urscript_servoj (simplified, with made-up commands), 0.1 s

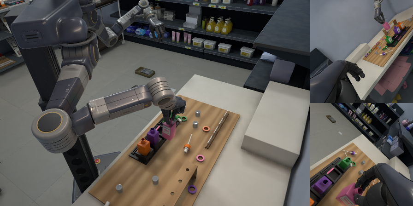R joints 100 76 -92 109 102 -67 -48, 361 -328 205, -1 -1 -100, 60 80 -1, 11, tips 16 31 124, 24 56 125, 7 57 126, -10 42 56, -22 41 51. L joints 63 51 -37 69 90 -106 -76, 468 356 230, 12 -32 -94, -32 88 -34, 50, tips 14 -14 124, 24 -79 126, 6 -79 125, -10 -40 66, -21 -39 59. Torso joints 685. Base. Camera 198 -952 803, 13 77 -63, 98 -21 -5
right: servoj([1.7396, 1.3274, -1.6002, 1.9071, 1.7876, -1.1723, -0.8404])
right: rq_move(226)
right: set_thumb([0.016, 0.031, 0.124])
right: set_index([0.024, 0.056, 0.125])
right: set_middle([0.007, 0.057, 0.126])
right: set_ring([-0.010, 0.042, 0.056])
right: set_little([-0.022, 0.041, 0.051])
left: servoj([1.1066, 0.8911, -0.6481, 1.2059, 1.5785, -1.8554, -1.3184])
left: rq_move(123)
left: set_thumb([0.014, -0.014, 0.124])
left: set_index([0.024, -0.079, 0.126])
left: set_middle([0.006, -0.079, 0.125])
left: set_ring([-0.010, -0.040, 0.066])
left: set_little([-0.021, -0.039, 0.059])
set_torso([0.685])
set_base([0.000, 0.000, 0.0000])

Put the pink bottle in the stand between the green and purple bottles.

right: servoj([1.7984, 1.3584, -1.6348, 2.1155, 1.5663, -1.0156, -0.3602])
right: rq_move(255)
right: set_thumb([0.016, 0.046, 0.119])
right: set_index([0.023, 0.050, 0.123])
right: set_middle([0.006, 0.049, 0.122])
right: set_little([-0.021, 0.041, 0.051])
left: servoj([1.1059, 0.8917, -0.6481, 1.2048, 1.5784, -1.8550, -1.3185])
left: set_thumb([0.014, -0.015, 0.124])
set_base([0.000, 0.000, 0.0002])
